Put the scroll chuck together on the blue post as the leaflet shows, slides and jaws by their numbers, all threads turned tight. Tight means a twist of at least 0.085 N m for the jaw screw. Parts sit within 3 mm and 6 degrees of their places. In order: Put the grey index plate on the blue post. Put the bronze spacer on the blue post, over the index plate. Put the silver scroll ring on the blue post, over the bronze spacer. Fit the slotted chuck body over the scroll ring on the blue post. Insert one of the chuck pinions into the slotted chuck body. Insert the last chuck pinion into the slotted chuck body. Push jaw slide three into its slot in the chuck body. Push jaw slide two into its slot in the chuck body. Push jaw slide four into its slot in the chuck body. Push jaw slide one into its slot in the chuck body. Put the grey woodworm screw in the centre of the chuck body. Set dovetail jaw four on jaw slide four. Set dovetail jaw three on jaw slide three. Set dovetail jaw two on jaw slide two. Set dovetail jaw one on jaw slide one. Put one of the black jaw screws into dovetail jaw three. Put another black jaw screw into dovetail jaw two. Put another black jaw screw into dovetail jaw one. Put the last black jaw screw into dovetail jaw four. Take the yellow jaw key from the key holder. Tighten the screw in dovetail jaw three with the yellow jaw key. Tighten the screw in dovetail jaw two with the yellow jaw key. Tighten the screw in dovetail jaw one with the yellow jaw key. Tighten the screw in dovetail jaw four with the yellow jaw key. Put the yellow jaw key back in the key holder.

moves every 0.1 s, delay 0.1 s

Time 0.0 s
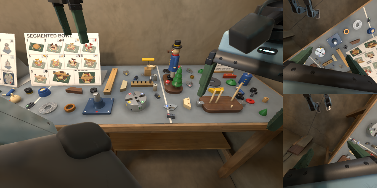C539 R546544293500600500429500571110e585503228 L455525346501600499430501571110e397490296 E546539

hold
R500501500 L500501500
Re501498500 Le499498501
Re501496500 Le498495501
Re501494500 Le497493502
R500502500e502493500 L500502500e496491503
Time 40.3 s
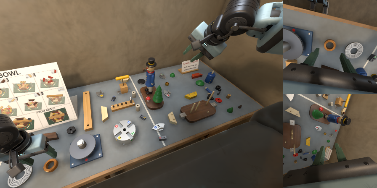C546 R550566368479581554428450548032e628529299 L411633287500600500407500464068e371578220 E480545

L503528496
L501522498
L500515499
L500507500
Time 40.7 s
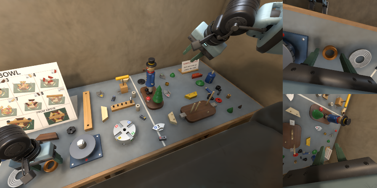C546 R550566368479581554428449548032e628529299 L412642286500600500407500464068e372581219 E480545

hold
L500500500
hold
L500500500500500500460
L500500500500500500460
L500500500500500500460
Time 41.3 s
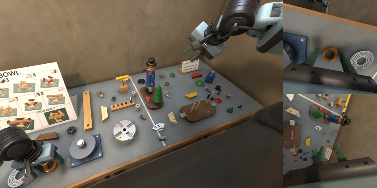C546 R550566368479581554428449548032e628529299 L412643286500600500407500464054e372582219 E480545

L500500500500500500460
L500500500500500500490
L500500500500500500490
L500500500500500500490
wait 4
L500487500
L500474501
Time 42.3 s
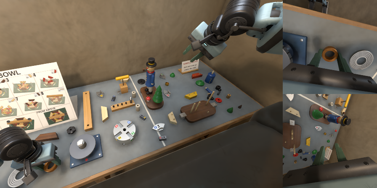C546 R550566368479581554428450548032e628529299 L412641286500600499407500464047e372581219 E480545

L502462503
L506457505
L514460514
L522469525500500500500
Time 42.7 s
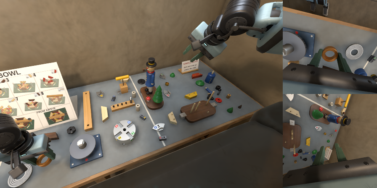C546 R550566368479581554428449548032e628529299 L415624289500600500407500464047e372577225 E480545

L528479532e517499543
L531486534e518493545
L531489534e519489544
L530490533501499500500e522492540
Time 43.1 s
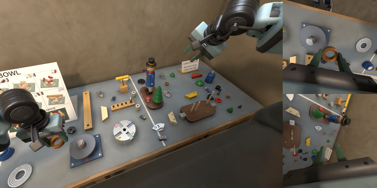C546 R551566368479582554428450548032e628529299 L428617303500600499407500464047e379574244 E480545

L526492529
L521497523e517494525
L512504514e509493515
L505507507e503495506
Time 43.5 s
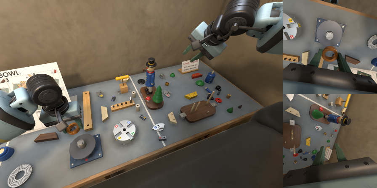C546 R551566368479582554428450548032e628529299 L437616313500600500407500463047e386572255 E480545

R500499499 L501506502e500498501
hold
hold
hold
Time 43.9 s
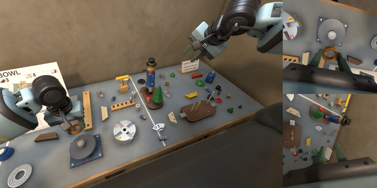C546 R551566368479581554428449548032e628529299 L437617314500600500407500463047e386571255 E480545

hold
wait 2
L505500488
L511500477
L513501473
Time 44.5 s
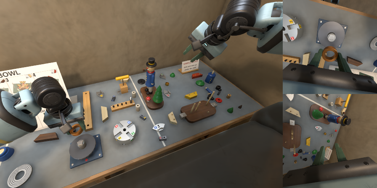C546 R551566368479581554428450548032e628529299 L440617309500600500407500463047e385572253 E480545

L512502476
L508506483499500500500
L504508492
L502505497
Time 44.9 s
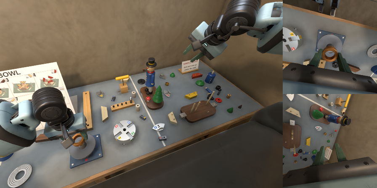C546 R551566368479581554428449548032e628529299 L443619302500600500407500463047e384575251 E480545

hold
L500500500
hold
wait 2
L500500500
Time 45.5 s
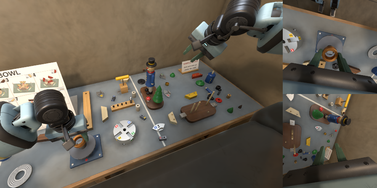C546 R551566368479581554428449548032e628529299 L443620302500600500407500463047e384575251 E480545

L501502500
L501504501
L500505501
L500505500
L500505500
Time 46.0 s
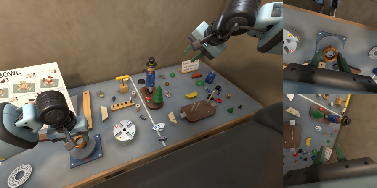C546 R551566368479581554428449548032e628529299 L444622302500600500407500463047e385576251 E480545

L500504500
L500504500
L500505500
L501506500
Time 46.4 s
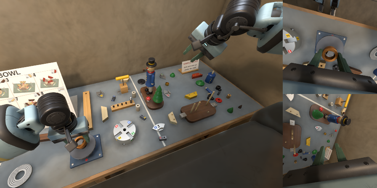C546 R551566368479581554428449548032e628529299 L443624302500600500407500463047e385577251 E480545

L501505499
L501505499
L501505499
L501505500
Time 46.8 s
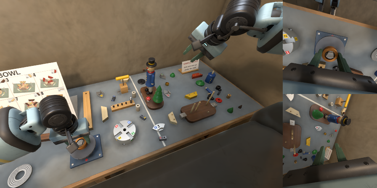C546 R551566368479581554428450548032e628529299 L443626302500600500407500463047e385578250 E480545

L501505500
L501505500
L501505499
L501504499
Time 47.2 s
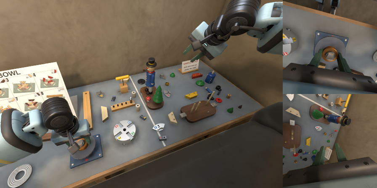C546 R551566368479581554428450548032e628529299 L443629302500600500407500463047e385579250 E480545

L501503499
L500499500
hold
L501499500
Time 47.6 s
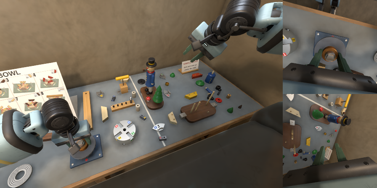C546 R551566368479582554428450548032e628529299 L443629302500600500407500463047e385579249 E480545

hold
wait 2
L501500500500500500513
hold
hold
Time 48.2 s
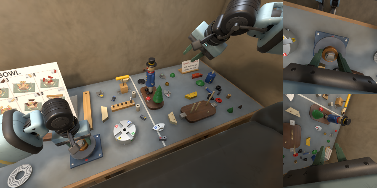C546 R551566368479581554428449548032e628529299 L444629302500600500407500463058e385579250 E480545

hold
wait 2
L500487499
L498474499
L489468496500498500500
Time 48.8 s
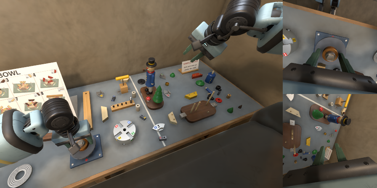C546 R551566368479581554428450548032e628529299 L444625302500600500407500463060e385577250 E480545

L478471492500494500500
L466482487500491500500
L457493484500489500538
L453499482500488500500
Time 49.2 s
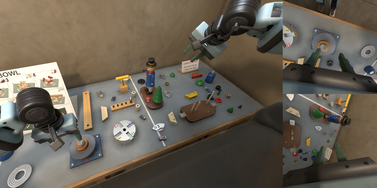C546 R551566368479581554428449548032e628529299 L432615297500600500411500454060e376572240 E480545

L453500482500488499500
L454501482499489499500
L453500483500489500500
L453500483500488500500
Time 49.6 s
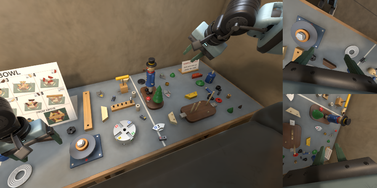C546 R551566368479581554428449548032e628529299 L412616290501600500420501440098e368568222 E480545

L453500483500488500500
L454503483500488500500e492485466
L458509485500489500500e494487470
L469517489500492500500
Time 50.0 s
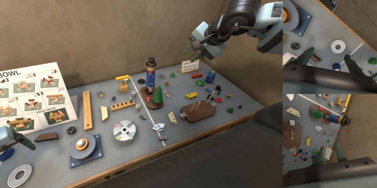C546 R551566368478581554428449548032e628529299 L391617282501600500432501426098e364563207 E480545

L481524493500495500500
L491521497
L497515499
L500508500
